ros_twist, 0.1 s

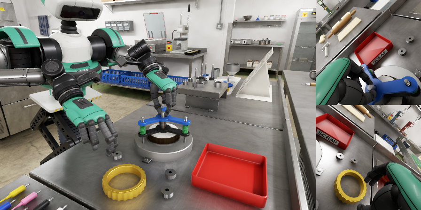R 541 -241 97, 19 0 -98, 98 -2 19, 47, tips 15 15 125, 23 78 125, 7 77 126, -10 41 65, -21 40 59. L 570 -10 122, 6 -2 -100, -100 3 -6, 3, tips 15 -34 124, 16 -59 125, 6 -44 69, -10 -40 60, -21 -39 55. Base. Camera 905 -506 369, -55 76 -35, 81 58 0

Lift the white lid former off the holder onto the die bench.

right_twist: {linear: {x: 0.028, y: -0.063, z: 0.024}, angular: {x: 0.03, y: -0.14, z: -0.18}}
right_gripper: {position: 0.047}
right_thumb: {thumb_x: 0.000, thumb_y: 0.000, thumb_z: 0.000}
right_index: {index_x: 0.000, index_y: 0.000, index_z: 0.000}
right_middle: {middle_x: 0.000, middle_y: 0.000, middle_z: 0.000}
right_ring: {ring_x: 0.000, ring_y: -0.007, ring_z: 0.012}
right_little: {little_x: 0.000, little_y: 0.000, little_z: 0.000}
left_twist: {linear: {x: 0.000, y: 0.000, z: 0.020}, angular: {x: 0.00, y: 0.00, z: 0.00}}
left_gripper: {position: 0.000}
left_thumb: {thumb_x: 0.000, thumb_y: 0.000, thumb_z: 0.000}
left_index: {index_x: 0.000, index_y: 0.000, index_z: 0.000}
left_middle: {middle_x: 0.000, middle_y: 0.000, middle_z: 0.000}
left_ring: {ring_x: 0.000, ring_y: 0.000, ring_z: 0.000}
left_little: {little_x: 0.000, little_y: 0.000, little_z: 0.000}
cmd_vel: {linear: {x: 0.000, y: 0.000}, angular: {z: 0.00}}
